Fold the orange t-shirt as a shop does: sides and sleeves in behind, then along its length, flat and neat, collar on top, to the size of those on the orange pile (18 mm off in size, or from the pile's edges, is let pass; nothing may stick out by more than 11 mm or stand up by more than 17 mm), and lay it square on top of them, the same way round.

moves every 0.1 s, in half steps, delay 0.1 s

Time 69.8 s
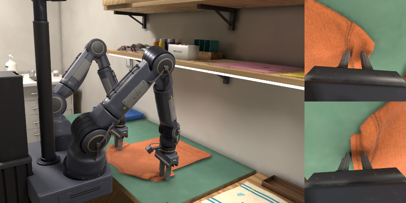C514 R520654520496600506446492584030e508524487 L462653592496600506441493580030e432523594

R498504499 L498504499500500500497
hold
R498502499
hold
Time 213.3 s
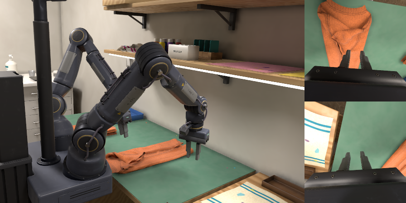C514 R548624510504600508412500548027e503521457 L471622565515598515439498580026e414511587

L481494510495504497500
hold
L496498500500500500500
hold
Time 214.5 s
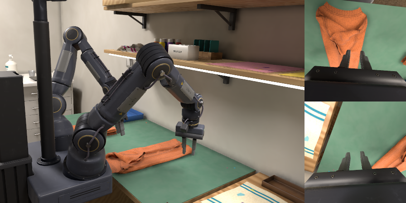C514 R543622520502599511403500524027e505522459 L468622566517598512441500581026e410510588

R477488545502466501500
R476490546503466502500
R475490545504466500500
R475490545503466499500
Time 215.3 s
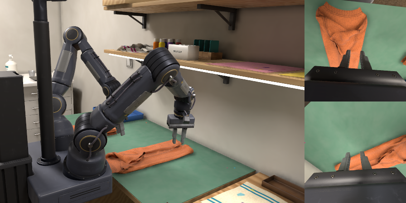C514 R534619538496599514403499476027e510525464 L468622566517598512441500581026e410510588

R477492537503470499500
R483492530503478499500
R489494519502486501500
hold
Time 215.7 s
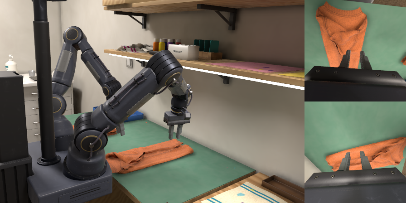C514 R531617546493599515410500457027e512527468 L468622566517598512441500581026e409510588

R496498503500498500500
hold
hold
R501498498 L500500500500502500500
R502498497500500500497e505506496 L503502499499504502497
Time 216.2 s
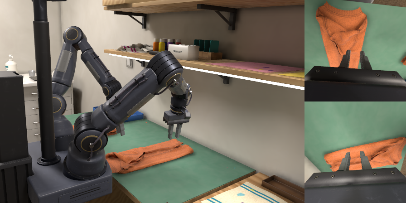C514 R530617547492599515411500455027e513528469 L468622566517598512441500581026e410510588

R501500494e504506493 L508506498497506501500
R502500492 L513510498496508503500
R504500489 L517514498495510504495
R505500487499498497494 L521516496495512504494
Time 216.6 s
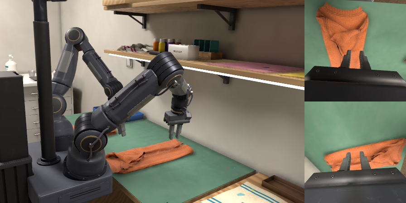C514 R531617546492599515411500455024e513529468 L470623566516598510444501583023e412512589

R506500485 L524520495495516504500
R507500483498498499495 L526522494494520506495
R505502482 L526526494492520507500
R505504482498500499495 L525528493492522507496e541538532
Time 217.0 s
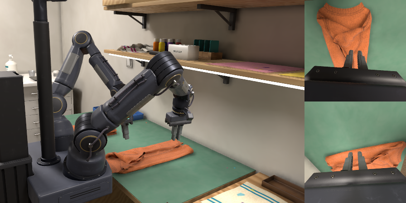C514 R533617543493599514411500454013e513528466 L476627565513599504454502589012e419516593

R504504481 L522530494492524507500
R503504483498498499500 L521534496491524509500
R502504485 L517534494491524509500
R502504485 L513536493491524509500
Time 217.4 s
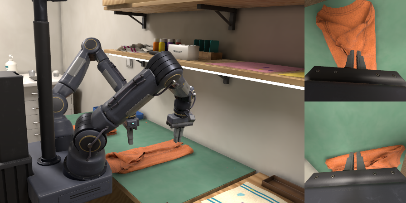C514 R534619539494599513411500453007e512528464 L482635563506600495472506596007e430527601

R502504485 L509540496494518503500
R500506484500498500503 L506544497497512501503
R497508485500498500503 L503546495498510499503
R496508486500500500503 L503544495498510499503
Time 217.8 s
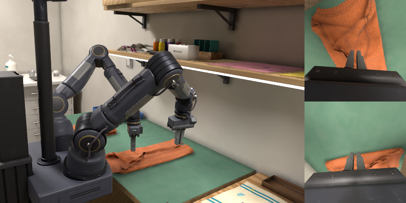C514 R535620536493599513412500453007e512528463 L484643563502600491483509598007e436532603

R492508489498500499503 L505532496498508499503
R491506491498500499503 L508516493498508499503
R489504491500500500496 L515506485498506499497
R487504490 L523502479498506499500
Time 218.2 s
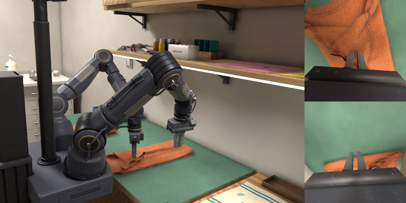C514 R534622533494599512412500453010e511527462 L485650561501599489490511599009e441537603

R484504491 L529500473498506499500
R483504490 L533498470498506499500
R482504487 L529498473497506501500
R480506487 L523498479497506501500e518522501
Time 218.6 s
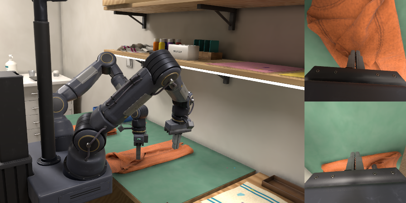C514 R531623531494599512412500453002e509526460 L492651555501599488495512599002e447541600

R476506486 L512496486498510499500
R471506486 L502488497498512499500
R459506484 L495474502498514499500
R451506486 L491462504500516500500
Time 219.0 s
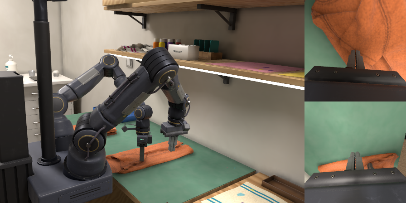C514 R527625528494599512412500453002e508524459 L495650553500599486501514599002e448543601

R447506489 L486462504500518500500
R446508490 L485466506501520498500
R450510495500498500500 L484478507499522497500
R454510497499496502500 L484488507500526496500
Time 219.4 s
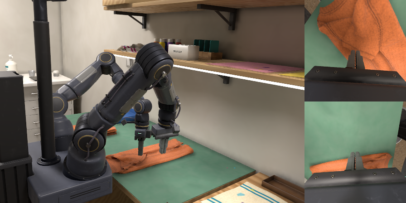C514 R516626526494599512412500453002e503521458 L493642554498599487514514598002e443540603

R455512498498494503500 L481494510500526496500
R454512500498494503500e509506505 L478494511498528495500
R454512500498494503500 L476494510498528495500
R456512501 L475496511498526495500
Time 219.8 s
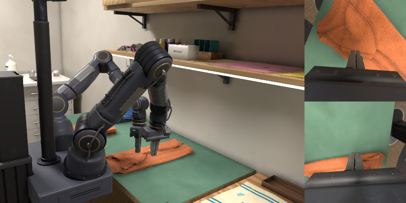C514 R505630525491599511414498449002e504521459 L488640556499599486536513592002e438539607

R457512503499496502500 L473496512498526495500
R456512505498494503500 L470496513498528495500
R458514506498494503500 L469496515500526496500
R458514509499494502500 L467496514500526496500
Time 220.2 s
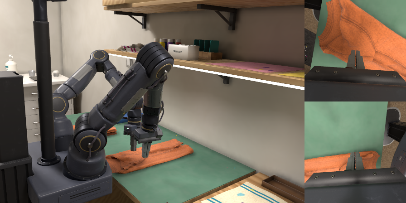C514 R497632526489599510416496447002e505521462 L484640559500599485552513584002e434538610

R459514511499494502500 L467498514500526496500e471502523
R462514511499496502500 L466498515498524495500
R466514511499496502500 L469498515497522496500
R466512511499496502500 L467498514499522497500
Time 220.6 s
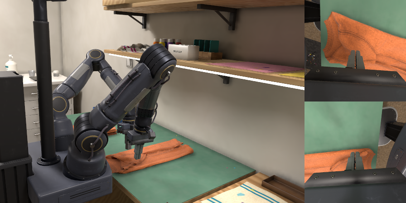C514 R489635528487599508418494443002e507523468 L477639562501599485567511573002e428538614

R472512509499496502500 L471498511499518497500
R476510510499496502500 L474498510500516496500
R480508507 L479500509501512498500
R484506507499498502500 L483500506501510498500
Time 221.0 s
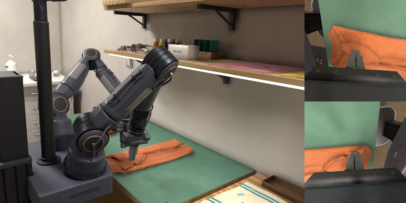C514 R483638531486599507420492441002e509524475 L471639565501599484577509563002e421537617

R488504505 L486498504
R494502503 L492498502498504499500
hold
L498500499500502500500
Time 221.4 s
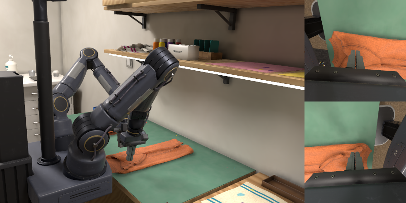C514 R481639532485599506420492440002e510525478 L468639566502599484581508559002e419537618

hold
hold
hold
R498502499 L498502499
R497506501 L498508499
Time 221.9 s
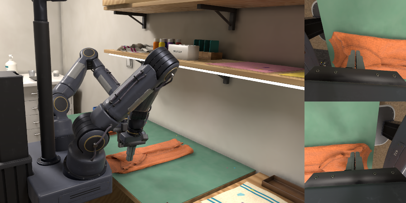C514 R481639532485599506420492440002e510525478 L468639566501599484581509558002e419537618

R497514501 L498514499499500502500
R497522501499500502500 L498522499
R495528502 L498528499499500502500
R495532502499498502500 L497532498499500502500
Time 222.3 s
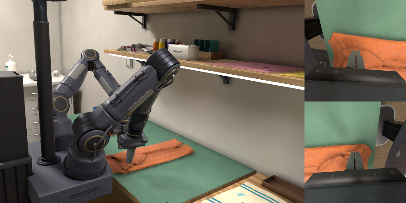C514 R481642532484599506420491440002e512527480 L468642566500599483581510558002e421539618

R493532501498498503500 L496532500498500503500
R494530499498500503500 L494530499
R494524499496500503500 L495524497498500503500
R492516498 L493516496
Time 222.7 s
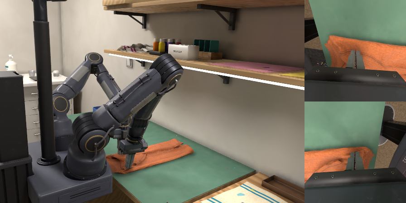C514 R480650532482598504421488440002e515532486 L468649566498598482581512558002e425543619

R492508493499500502500 L487508495499500502500
R490502490499500502500 L480502491499500502500e494506506
R488500489499498502500 L473500487499500502500
R485500487499498502500 L467500486
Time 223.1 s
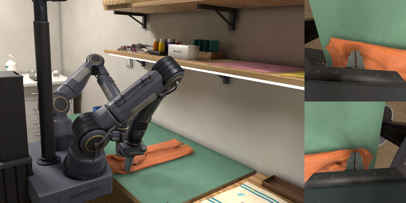C514 R478652531480598503421486440002e516534488 L465652565497598481581514557002e425545620

R484500484499500502500 L461500483499500502500
R484500484499500502500 L462500481
R485500485499500502500 L466500483499500502500
R489500487499500502500 L471498486497500501500
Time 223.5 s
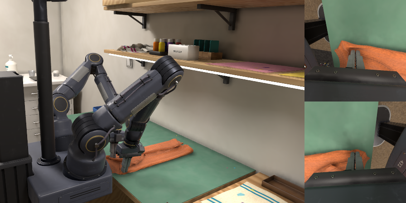C514 R475652529479598502422485440002e516533488 L458652562496598480581515557002e424543620

R491498491 L480498491
R496494495499500502500 L489494496499502502500
R499480497 L496480500
R501464498 L498464499
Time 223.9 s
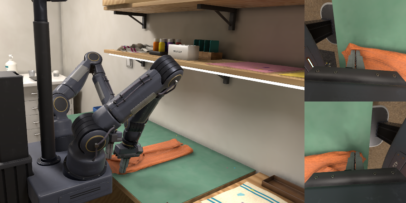C514 R474651527478598501422483440002e515532486 L454651560494598479581517556002e422541619

R500454500 L498454499
R502450501500500500511e487478458 L500450500500500500511
R506452501501500498500e483478461 L500454504501498498500
R508456502503500495521e478476465 L501458507502498497520
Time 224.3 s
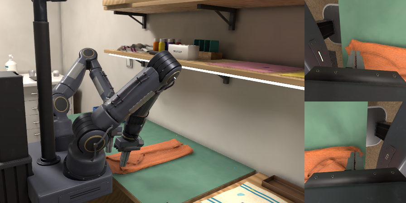C514 R474641527478598501422483440002e512527477 L454641560495598479581517557003e415535618

R510460503504500493500 L502460508503500495500
R514462503503502495529 L501462510505500496508
R518464505505502496500 L501464510505500496500
R516468504505500496508 L500468512503498495506e467484493
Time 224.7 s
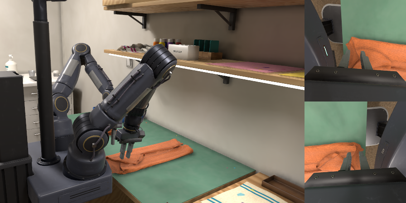C514 R477634528482598503421487440028e507523472 L454634562498598481581513557030e409530616

R514472503502500497500 L500472512e470488497
R511476504 L501476510502500497500e476490493
R511484501501500498500 L501484507
R506490501 L500490504
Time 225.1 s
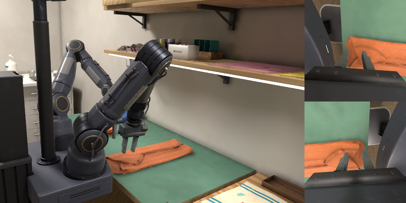C514 R481627529484599505420491440036e503519466 L455627565501599483581509558036e401526614

hold
L498498499500500500503
hold
hold
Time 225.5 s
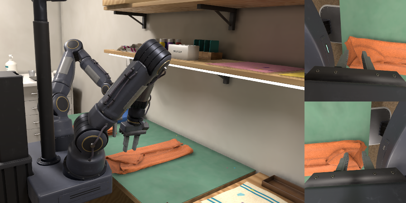C514 R481626529485599506421491440036e503519466 L455627565501599483581509558036e401526614

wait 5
R499500497
hold
hold
hold
L500500500
R502500501 L502500501 B499500500
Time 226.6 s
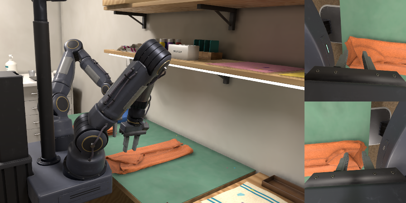C514 R481627529485599506421491440036e503519466 L455627565501599483581509558039e401526613

R503500502 L503498502 B498500500
R503498502 L503498502 B497500500
R505498503 L505498503 B495500500
R508498507 L506500506 B494500500
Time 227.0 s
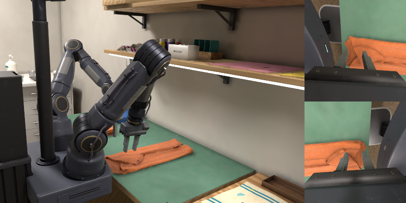C514 R482627529485599506421491440036e503520466 L455627565501599483581509558039e400527613

R509500508 L508500507 B493500500
R509500508 L511498509 B493500500
R513500510 L515498511 B492500500
R515498511 L513500510 B491500500
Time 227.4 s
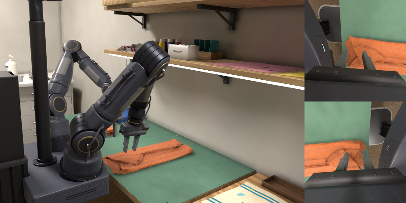C514 R482627529485599506421491440036e502521465 L455627566501599483581509558039e399528612

R516498512 L515500511 B489500500
R516498512 L516498512 B488500500
R517498514 L518498513 B487500500
R517500514 L519498515 B487500500
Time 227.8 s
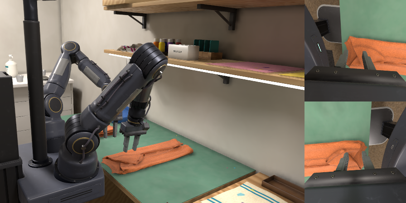C514 R481627529485599506421491440036e499522463 L455627565501599483581509558039e397529610

R522500514 L521500516 B487500500
R523500515 L522500517 B486500500
R522498517 L522498517 B485500500
R521498519 L522498517 B484500499
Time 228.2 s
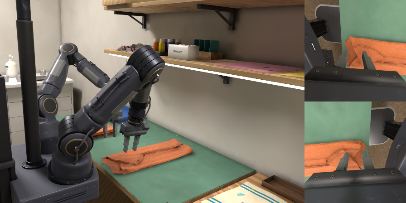C514 R482627529485599506421491440036e498524462 L455627566501599483581509558039e395531609

R522498517 L522500517 B484500499
R525498516 L524500518 B484500500
R528500520 L528498520 B483500500
R526500519 L527498517e515518511 B482500500
